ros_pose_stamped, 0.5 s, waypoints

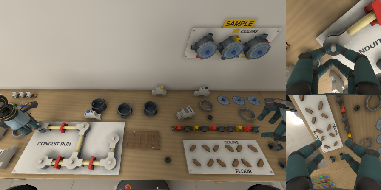R 298 -440 1072, 0 0 -100, 94 -35 0, 49, tips 18 -33 131, 19 33 131, -19 33 131, -19 -33 131. L 367 530 915, 4 4 -100, -63 -78 -6, 7, tips 19 12 130, 19 -12 131, -19 -5 130, -19 5 130. Base. Head 0 52. Camera 127 0 1477, 61 0 -79, 0 -100 0
right_pose: {position: {x: 0.2976, y: -0.4403, z: 1.0717}, orientation: {x: 0.823, y: 0.569, z: -0.003, w: 0.000}}
right_gripper: {position: 0.0492}
right_thumb: {thumb_x: 0.0183, thumb_y: -0.0327, thumb_z: 0.1312}
right_index: {index_x: 0.0186, index_y: 0.0327, index_z: 0.1309}
right_middle: {middle_x: -0.0186, middle_y: 0.0326, middle_z: 0.1308}
right_ring: {ring_x: -0.0186, ring_y: -0.0326, ring_z: 0.1309}
left_pose: {position: {x: 0.3667, y: 0.5295, z: 0.9145}, orientation: {x: -0.942, y: 0.333, z: -0.011, w: 0.025}}
left_gripper: {position: 0.0072}
left_thumb: {thumb_x: 0.0186, thumb_y: 0.0116, thumb_z: 0.1300}
left_index: {index_x: 0.0186, index_y: -0.0118, index_z: 0.1308}
left_middle: {middle_x: -0.0186, middle_y: -0.0050, middle_z: 0.1299}
left_ring: {ring_x: -0.0186, ring_y: 0.0047, ring_z: 0.1300}
base: {forward: 0.0000, left: 0.0000, turn_left: 0.000}
head: {pan: -0.001, tilt: 0.909}

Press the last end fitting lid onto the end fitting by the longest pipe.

right_pose: {position: {x: 0.2975, y: -0.4405, z: 1.0716}, orientation: {x: 0.823, y: 0.568, z: -0.002, w: 0.000}}
right_gripper: {position: 0.0494}
right_index: {index_x: 0.0186, index_y: 0.0328, index_z: 0.1308}
right_middle: {middle_x: -0.0186, middle_y: 0.0330, middle_z: 0.1308}
right_ring: {ring_x: -0.0186, ring_y: -0.0326, ring_z: 0.1306}
left_pose: {position: {x: 0.3668, y: 0.5298, z: 0.9059}, orientation: {x: -0.942, y: 0.334, z: -0.011, w: 0.026}}
left_gripper: {position: 0.0000}
left_thumb: {thumb_x: 0.0185, thumb_y: -0.0076, thumb_z: 0.1200}
left_index: {index_x: 0.0186, index_y: 0.0191, index_z: 0.1118}
left_middle: {middle_x: -0.0186, middle_y: 0.0214, middle_z: 0.1123}
left_ring: {ring_x: -0.0186, ring_y: -0.0217, ring_z: 0.1112}
base: {forward: 0.0000, left: 0.0001, turn_left: 0.000}
